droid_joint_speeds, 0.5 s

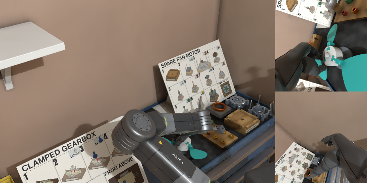R joints 20 111 49 133 -92 92 -40, 329 -308 376, 83 35 -43, 38 -92 -1, 96, tips 15 -12 123, 21 106 124, 4 106 125, -13 107 122, -28 104 102. L joints 136 36 -123 127 67 -73 73, 452 161 68, 14 36 -92, -97 23 -6, 4, tips 16 -33 125, 16 -59 126, 6 -45 63, -10 -43 56, -22 -41 51. Torso joints 263. Base. Camera -369 597 886, 80 -28 -53, -35 -94 -3

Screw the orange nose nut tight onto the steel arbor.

[0.00, 0.00, 0.00, 0.00, 0.00, 0.00, 0.00, 0.00, 0.000, 0.000, 0.000, 0.000, 0.000, 0.000, 0.000, 0.000, 0.000, 0.000, 0.000, 0.000, 0.000, 0.000, 0.000, 0.05, 0.01, 0.04, -0.02, 0.08, -0.02, -0.07, 0.76, -0.002, 0.031, 0.000, -0.003, -0.032, 0.001, 0.000, 0.002, 0.008, 0.000, 0.005, 0.008, 0.001, 0.006, 0.008, 0.000, 0.000, 0.000, 0.000]
